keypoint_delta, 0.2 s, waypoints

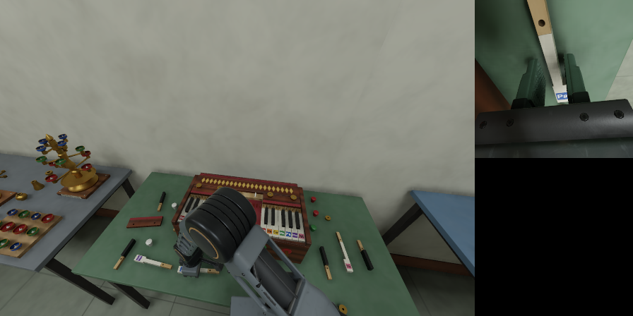R -161 767 270, -1 100 0, -7 0 -100, 26. Base. Camera 792, 0 62 79, 100 0 0

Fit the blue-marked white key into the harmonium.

R500508500500501500500501500 B500500500
